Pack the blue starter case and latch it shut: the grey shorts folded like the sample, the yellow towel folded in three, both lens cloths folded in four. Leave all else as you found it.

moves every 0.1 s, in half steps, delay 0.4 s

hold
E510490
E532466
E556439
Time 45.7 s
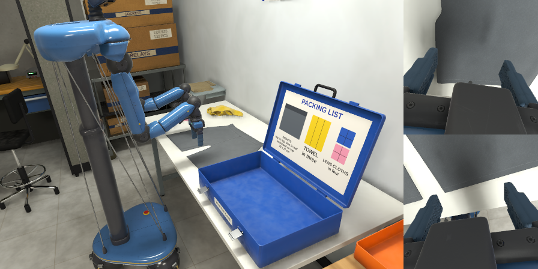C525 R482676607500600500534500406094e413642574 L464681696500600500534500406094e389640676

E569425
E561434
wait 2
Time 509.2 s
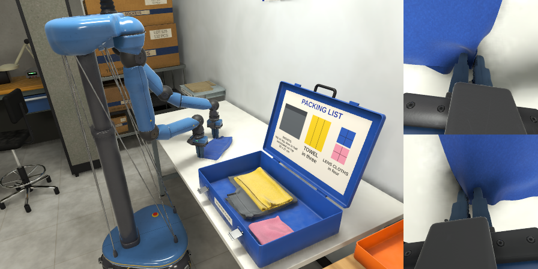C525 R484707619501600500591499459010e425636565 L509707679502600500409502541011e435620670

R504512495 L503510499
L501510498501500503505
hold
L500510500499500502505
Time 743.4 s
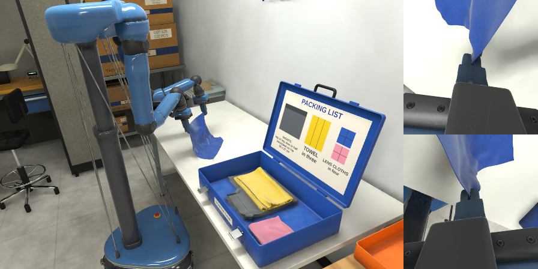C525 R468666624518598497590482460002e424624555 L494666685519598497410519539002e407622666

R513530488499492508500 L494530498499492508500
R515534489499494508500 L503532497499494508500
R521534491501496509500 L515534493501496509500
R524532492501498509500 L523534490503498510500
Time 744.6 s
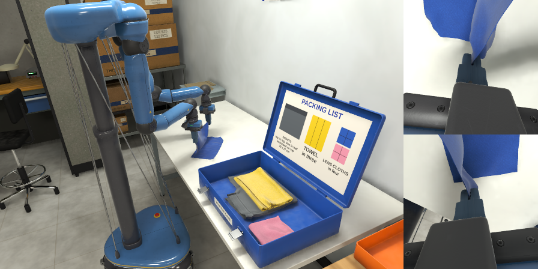C525 R479683619505600499594495467002e424624558 L500683681505600499406505533002e418618667

R503502497500500500500 L503502497500500500500
L499500497
hold
hold
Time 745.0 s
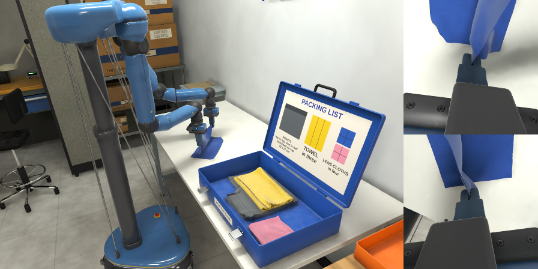C525 R484687618502600500595498468002e426624561 L505687680502600499405502533002e425615668

hold
hold
hold
hold
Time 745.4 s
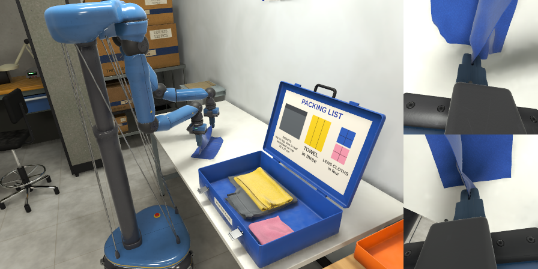C525 R484687617502600500595498467002e427624561 L505687679502600499405502533002e426615667

hold
R500498500 L500498500
Re500510500 Le500510500
R500498500e500520500 Le498520499
Re500526500 Le496528499
Re502530501 Le498530499
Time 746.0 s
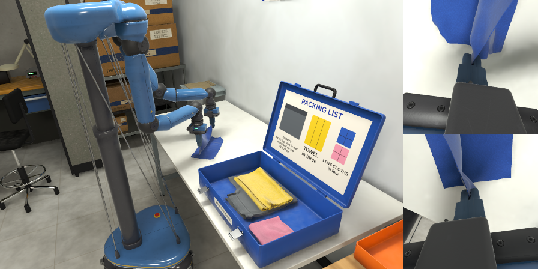C525 R484687617502600500595498467002e426624561 L505687679502600499405502533002e426615668

Re502534501 L500498500e498534499
Re503538503 Le500538500
Re503540503 Le500540500
Re505540504 Le502540501
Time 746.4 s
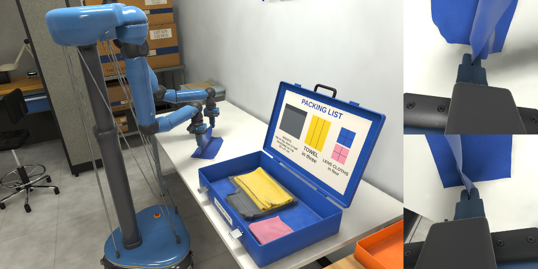C525 R484687617502600500595498467002e426629561 L505687680502600499405502533002e425621667

Re505540504 Le502538501
Re506538507 Le504536500
Re506536507 Le504534500
Re506532507 Le504530500
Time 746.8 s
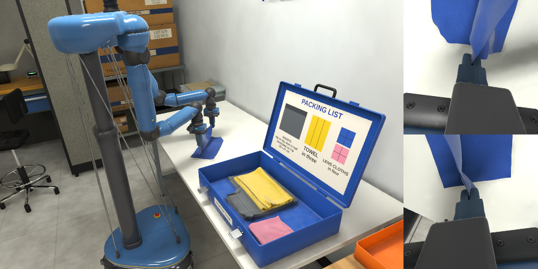C525 R484687617502600500595498467002e427635561 L505687680502600499405502533002e425627667

Re505526504 L500500500e504524500
R499502502e505520504 Le504518500
Re503512503 L500502500
R500500500
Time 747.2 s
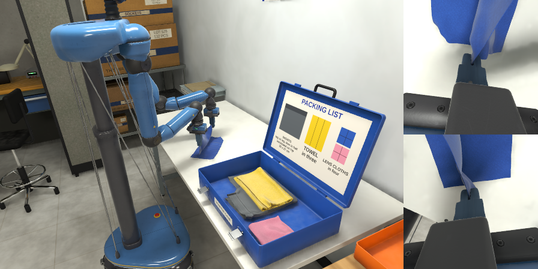C525 R484687617502600500595498467002e427644562 L505687680502600499405502533002e425636667

hold
hold
hold
R503504499 L501502498
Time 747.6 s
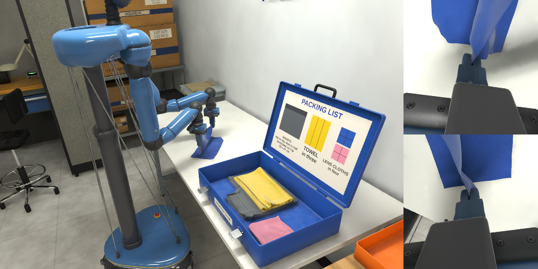C525 R484687618502600500595498467002e428649563 L505687680502600499405502533002e426640668

R505506498501500503500 L505506498501500503500
R510512495500500504500 L510512497
R515518495500500504500 L515516495500500504500
R520522493500500504500 L520520493502500505500
R523524491502500505500 L524524492502500505500
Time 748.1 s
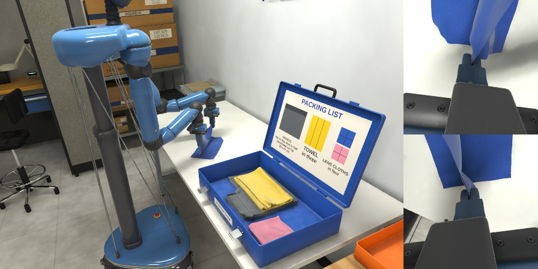C525 R484688617501600500594499467002e428649563 L506688679501600500405502533002e427639667

R523524491502500505500 L523526491502500505500
R523524491502500505500 L523524491500500504500
R520522493500500506500 L520520493500500504500
R517518494500500504500 L517516494500500504500
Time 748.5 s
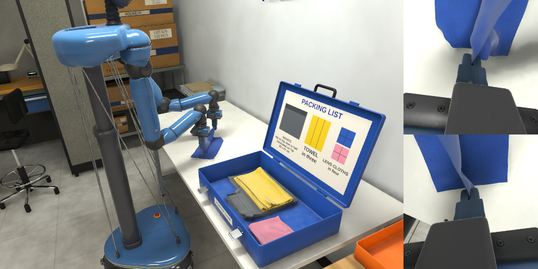C525 R489692616498600501594503467002e430648564 L510692678498600501405498533002e432637667

R512512496501500503500 L512512496501500503500
R508508497 L507508498
hold
hold
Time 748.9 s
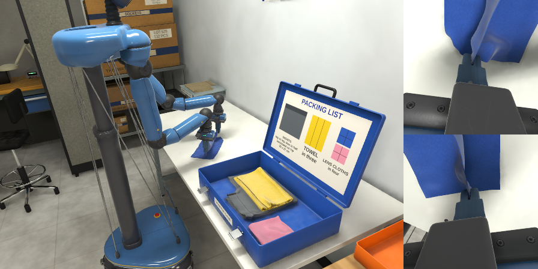C525 R493697614493600501594507467002e433648566 L515697676494600501406494533002e439632667

hold
hold
hold
R501502498 L503502499
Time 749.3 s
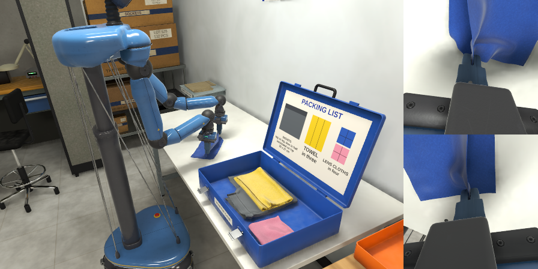C525 R494698614493600502594507467002e434648566 L516698676493600502406493533002e440631667

R503506499499500502500 L503504497501500503500
R507510498501500503500 L508508497
R510512497501500503500 L510514495501500503500
R513516494500500504500 L513518494500500504500
R515520495500500504500 L515520495500500504500
